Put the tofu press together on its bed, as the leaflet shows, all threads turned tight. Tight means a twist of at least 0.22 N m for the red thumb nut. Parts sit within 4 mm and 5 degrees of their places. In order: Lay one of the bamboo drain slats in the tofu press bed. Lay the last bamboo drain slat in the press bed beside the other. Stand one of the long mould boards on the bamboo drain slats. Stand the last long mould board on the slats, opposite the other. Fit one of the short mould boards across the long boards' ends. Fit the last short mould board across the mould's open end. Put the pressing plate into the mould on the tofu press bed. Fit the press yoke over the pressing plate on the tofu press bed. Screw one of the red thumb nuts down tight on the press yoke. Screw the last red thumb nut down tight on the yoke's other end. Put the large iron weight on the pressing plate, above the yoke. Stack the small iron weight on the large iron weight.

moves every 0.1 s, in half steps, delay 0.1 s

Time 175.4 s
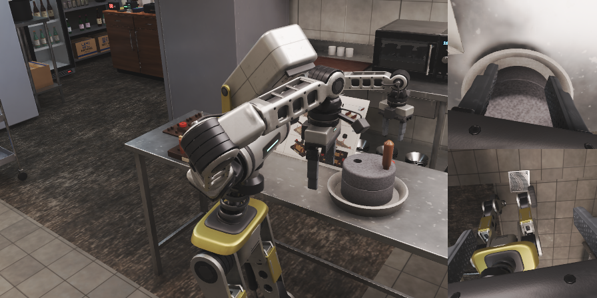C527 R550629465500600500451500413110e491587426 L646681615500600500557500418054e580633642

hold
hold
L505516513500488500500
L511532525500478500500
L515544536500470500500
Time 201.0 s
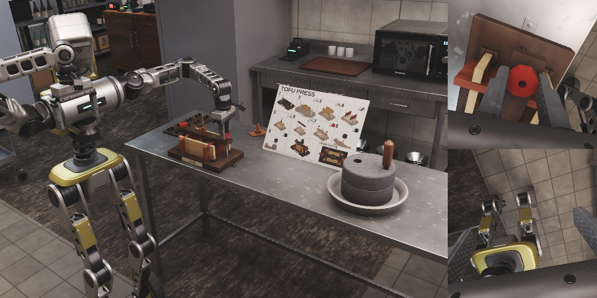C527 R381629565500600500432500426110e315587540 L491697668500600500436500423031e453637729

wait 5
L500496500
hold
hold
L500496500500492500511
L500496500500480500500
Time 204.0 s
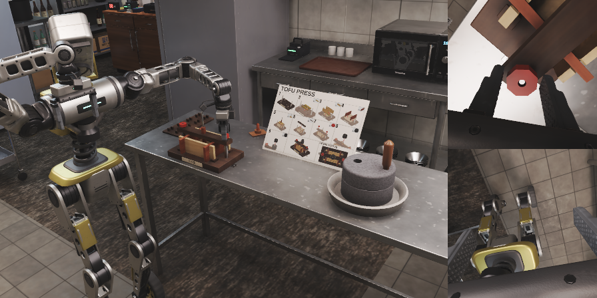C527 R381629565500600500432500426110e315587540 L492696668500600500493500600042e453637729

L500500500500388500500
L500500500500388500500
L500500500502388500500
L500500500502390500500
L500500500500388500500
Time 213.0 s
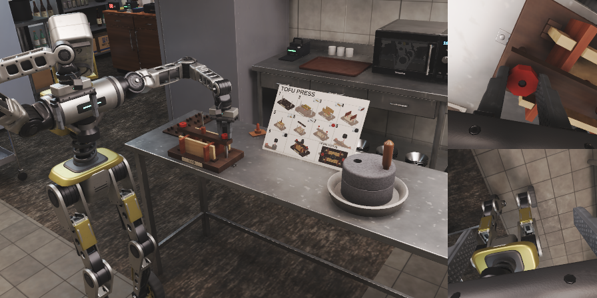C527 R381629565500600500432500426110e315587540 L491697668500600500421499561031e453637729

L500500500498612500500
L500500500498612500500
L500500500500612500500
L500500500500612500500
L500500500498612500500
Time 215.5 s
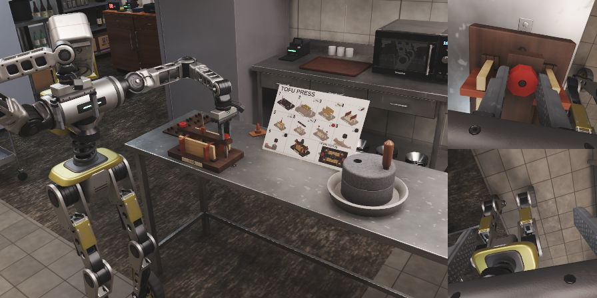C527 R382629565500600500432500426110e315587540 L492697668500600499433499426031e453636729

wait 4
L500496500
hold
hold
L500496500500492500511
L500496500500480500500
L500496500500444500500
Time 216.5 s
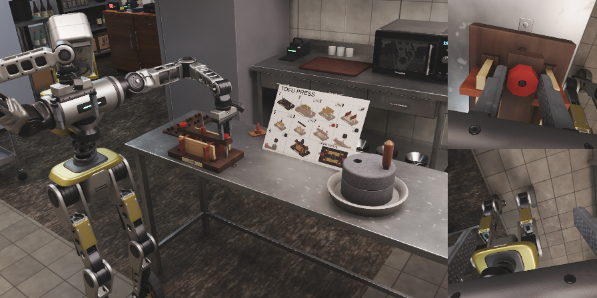C527 R381629565500600500432500426110e315587540 L492696668500600499438500422042e453636729

L498500500500408500500
L498502500500392502500
L500502502500390502500
L500500500500388500500
L500500500500388500500
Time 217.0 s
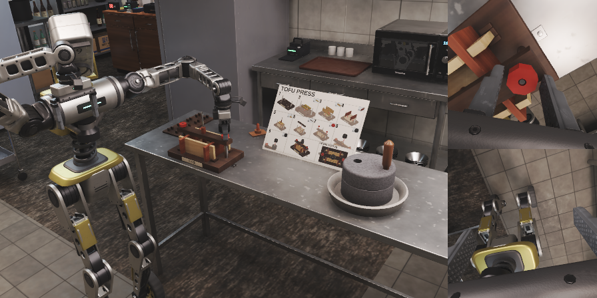C527 R381629565500600500432500426110e315587540 L491696668500600499528499404042e453636729

L500500500500388500500
L500500500500388502500
L500500500500388502500
L500500500500388500500
L500500500500390500500
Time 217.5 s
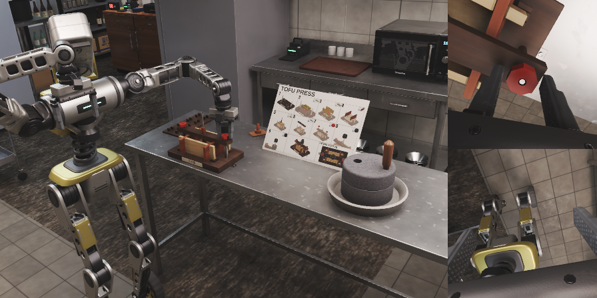C527 R381629565500600500432500426110e315587540 L491696668500600499597500477042e453636729

L500500500500390500500
L500500500500388500500
L500500500500388500500
L500500500500388500500
L500500500500388502500
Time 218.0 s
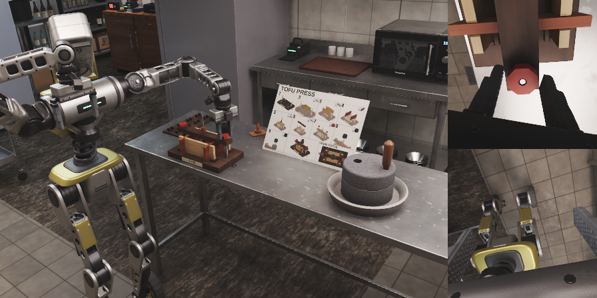C527 R381629565500600500432500426110e315587540 L491696668501600500569500572042e453636729

L500500500500388502500
L500500500502388500500
L500500500502388500500
L500500500500388500500
L500500500500388500500
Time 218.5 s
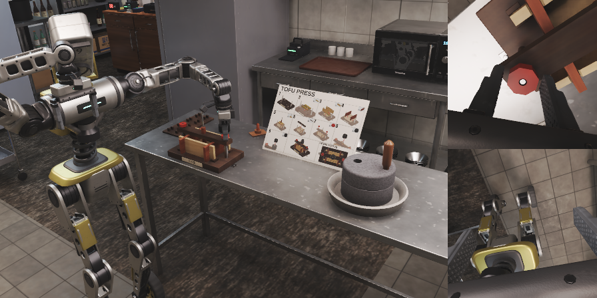C527 R381629565500600500432500426110e315587540 L492696668500600500472500596042e453637729

L500500500500388500500
L500500500500388500500
L500500502500388500500
L500500500500390502500
L500500500500396502500
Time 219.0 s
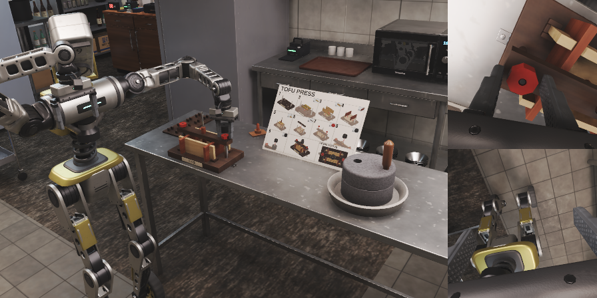C527 R381629565500600500432500426110e315587540 L491696668500600500403500524042e453636729

L500500500500434500500
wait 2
L500500500500500500500
hold
L500500500500500500485
hold
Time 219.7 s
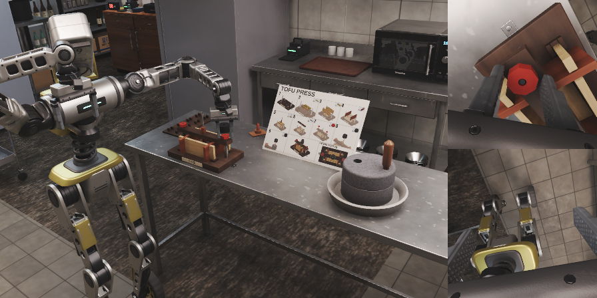C527 R381629565500600500432500426110e315587540 L491696668500600500400500495042e453636729

hold
hold
hold
L500500500500506500494
L500500500500520500500
L500500500500554500500
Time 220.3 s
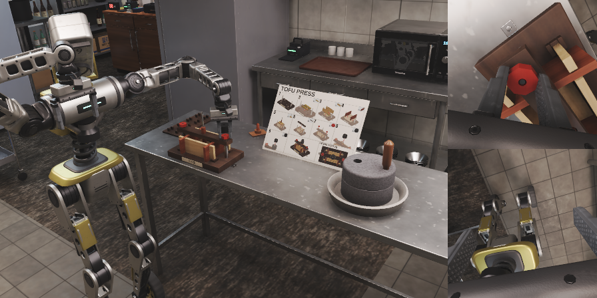C527 R381629565500600500432500426110e315587540 L491696668500600500400500499031e453636729

L500500500500588500500
L500500500500602500500
L500500500500606500500
L500500500500606500500
L500500500500606500500
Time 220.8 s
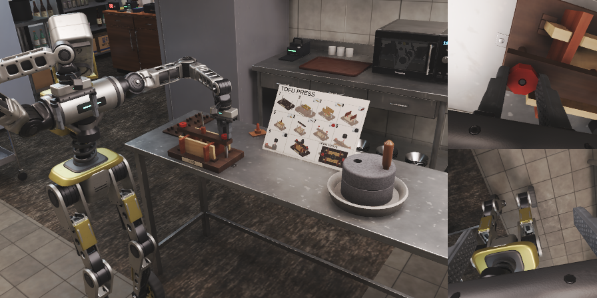C527 R381629565500600500432500426110e315587540 L491696668500600500432500574031e453637729

L500500500500608500500
L500500500500608500500
L500500500498606500500
L500500500498606500500
L500500500500606500500
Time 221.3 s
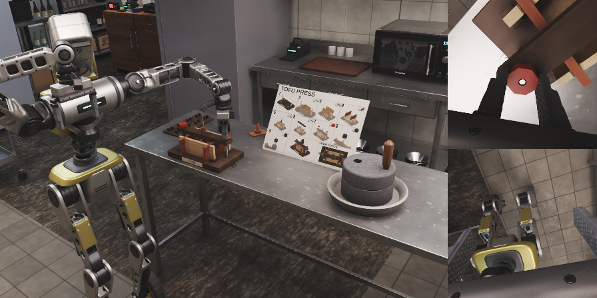C527 R381629565500600500432500426110e315587540 L491696668500600500525500597031e453636729

L500500500500606500500
L500500500500606500500
L500500500498608500500
L500500500498608500500
L500500500500606498500
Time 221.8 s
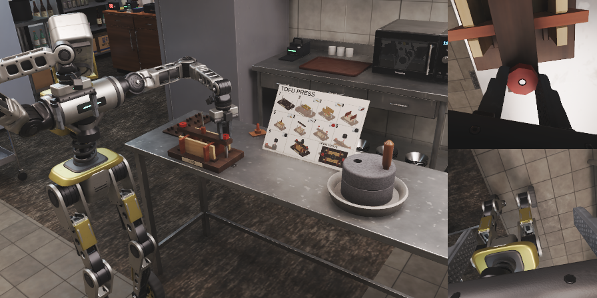C527 R381629565500600500432500426110e315587540 L491697668500600500595500531031e453636729

L500500500500606498500
L500500500500606500500
L500500500498606500500
L500500500498602500500
L500500500500582500500
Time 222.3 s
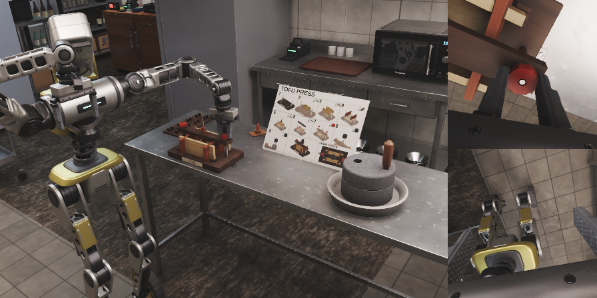C527 R381629564500600500432500426110e315587540 L491697668500600500579500438031e453636729

L500498500500558500500
L500498500498546500500
L500498500498544500500
L500498500500544500500
L500498500500544500500
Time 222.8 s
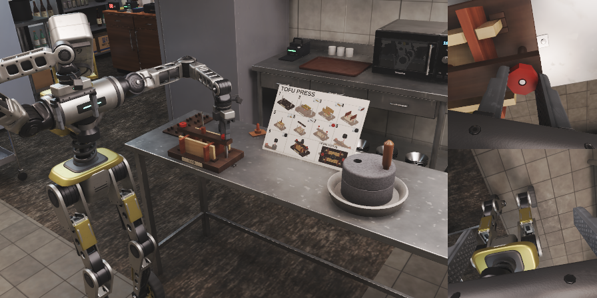C527 R381629564500600500432500426110e315587540 L491697668500600500537500407031e453636729

L500498500498544500500
L500498500498542500500
L500498500500532500500
L500498500500522500500
L500498500500518500500
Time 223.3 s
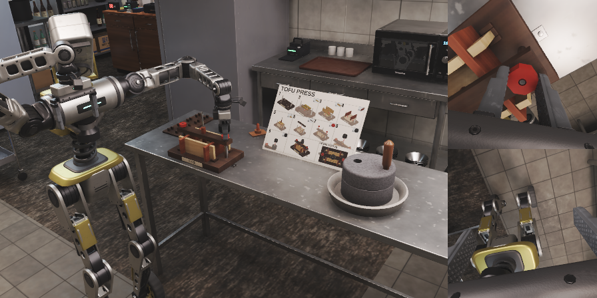C527 R381629565500600500432500426110e315587540 L491697668499600500504500400031e453636729

L500500500500500500500
hold
hold
hold
hold
L500500500500500500500
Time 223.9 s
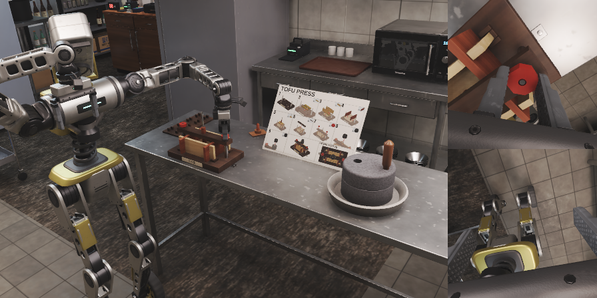C527 R381629565500600500432500426110e315587540 L491697668499600500502500400031e453636729

L500500500500514500500
L500500500500528500500
L500500500500538500500
L498500500500540500500
L498500500500526500500
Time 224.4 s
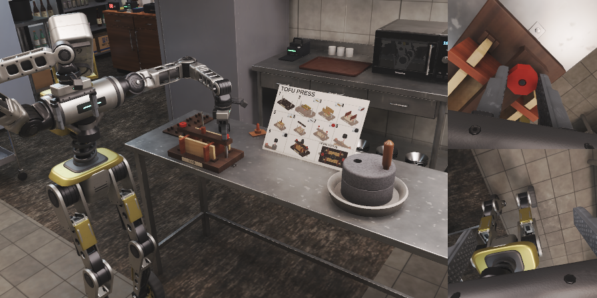C527 R381629565500600500432500426110e315587540 L491697668499600500480500402033e453637729

L500500500500510500490
L500500500500504500500
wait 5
L500502500
hold
hold
L500502500500502500540
L500502500500502500540
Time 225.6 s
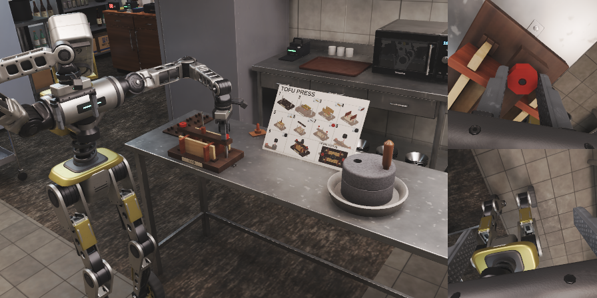C527 R381629565500600500432500426110e315587540 L491697668499600500476500403037e453636729

L500500500500502500527
hold
hold
hold
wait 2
L500490500500498500500
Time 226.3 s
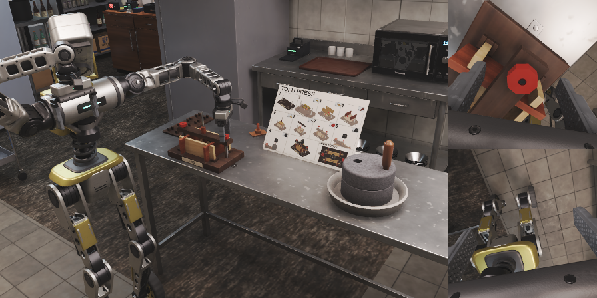C527 R381629565500600500432500426110e315587540 L491697668499600500475500403080e453636729

L500472500500496500500
L504462501500494500500
L514460501500490500500
L526474503500482500500
L538492504500474500500
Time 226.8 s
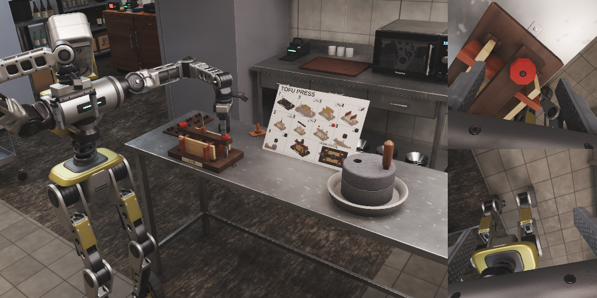C527 R381629565500600500432500426110e315587540 L494688668500600500484500401080e454638728

L544504505500468500500
L548506504500466500500
L546506503500468500500
L542508505502470498500
L532506505502478498500
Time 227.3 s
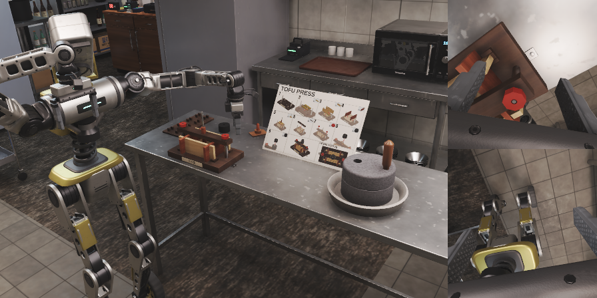C527 R381629565500600500432500426110e315587540 L506690669499600500514500401080e458649721

hold
hold
L500500500500500500500
hold
hold
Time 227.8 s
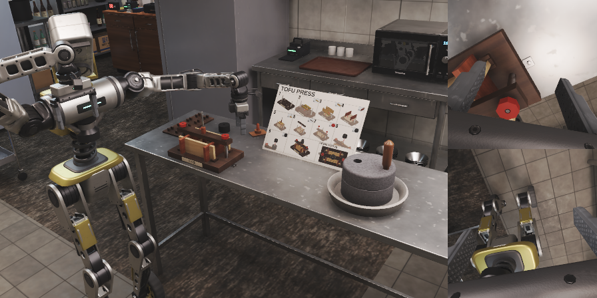C527 R381629565500600500432500426110e315587540 L508690670499600500518500402080e459650720

B499500504
B498500514
B495500530
L499500504 B493500545
R502500502 B491500556
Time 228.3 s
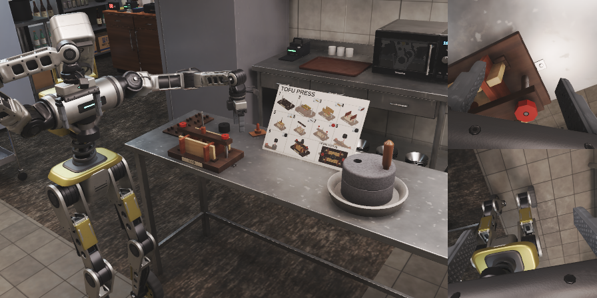C527 R387629568500600500438500421110e322587539 L504690684499600500526500403080e451650730

L499500504 B490499564
B489499570
B489499571
B489499567
B490499560
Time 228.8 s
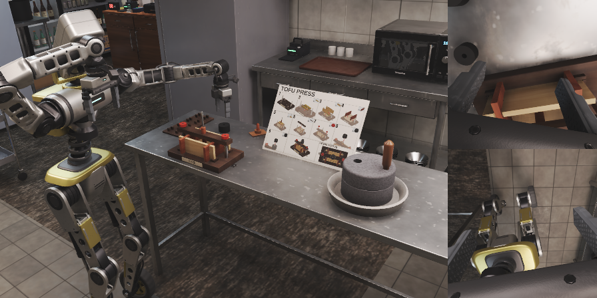C527 R400629583500600499460499408110e345587538 L485690725500600500550500413080e421649755

B492500551
B495500538
R500500500 L500500498 B497500523
L501500496
R498500498 L503500496
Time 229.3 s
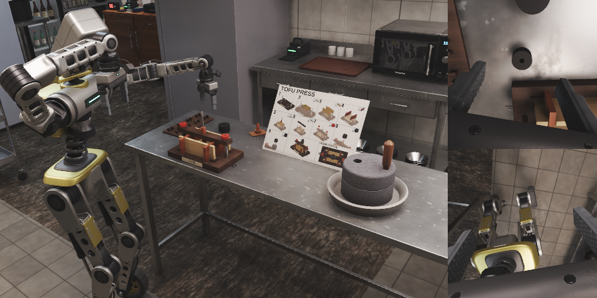C527 R405629591500600499472499404110e356587540 L472690742500600500560500420080e405649765

L502500498
hold
hold
L509516508500492500500
L521532517500484500500
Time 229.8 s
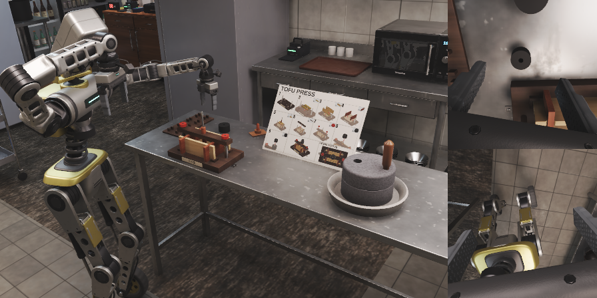C527 R405629591500600500472500404110e356587540 L473691742500600500562500421080e406650764

L530546521500480500500
L534550523500478500500
L532550525500476500500
L532544525500478498500
L528540522502480498500
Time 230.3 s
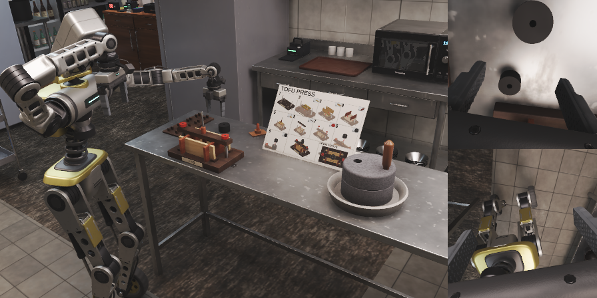C527 R405629591500600500472500404110e356587540 L481704748499600499576500435080e411657759

L523534517502484498500
L518528512500486500500
L514520511500490500500
L507512506
hold
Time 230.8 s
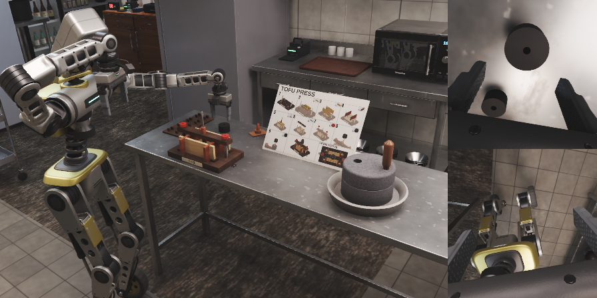C527 R405629591500600500472500404110e356587540 L486711751499600500583500444080e414660756

L500500500
hold
L502502502
L505512507
L508526512
L509534514500498500500
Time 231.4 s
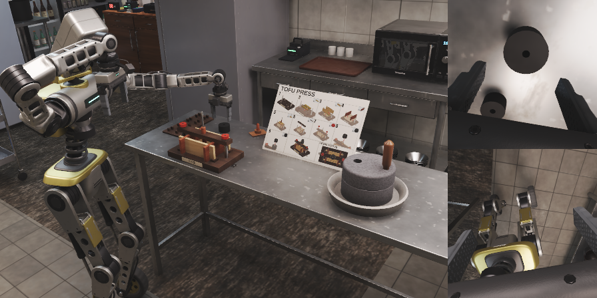C527 R405629591500600500472500404110e356587540 L487713752500600500583500444080e415661755

L508536512
L506532509
L505528507
L504526503
L500524500
